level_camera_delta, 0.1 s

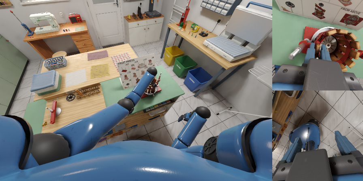R 402 754 195, 0 100 0, 94 0 -35, 94. L 86 682 550, -13 94 32, 91 -1 41, 19. Base. Camera 1704, 0 83 56, 100 0 0

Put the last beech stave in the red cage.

R500500500 L500478503500499500500 B500500500
